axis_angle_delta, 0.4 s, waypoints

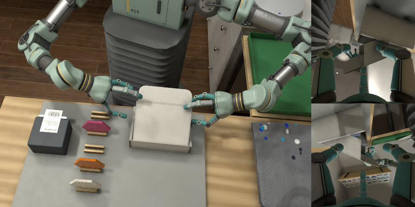R 427 61 950, -22 85 -49, -78 14 60, 105, tips 0 -60 147, 52 30 147, -53 30 147. L 375 275 926, 22 -85 -47, 58 50 -64, 70, tips 0 43 147, 37 -21 146, -38 -21 147. Camera 948 272 1854, -51 -12 -85, -31 95 6

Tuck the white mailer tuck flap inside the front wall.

right position: 0.0 2.8 6.6; rotation: -0.02 -0.84 0.53 15.6; gripper: 10.5; thumb: 0.0 0.0 0.0; index: 0.0 0.0 0.0; middle: 0.0 0.0 0.0
left position: 0.0 0.0 0.0; gripper: 6.7; thumb: 0.0 -0.1 0.0; index: 0.0 0.0 0.0; middle: 0.4 0.0 -0.1
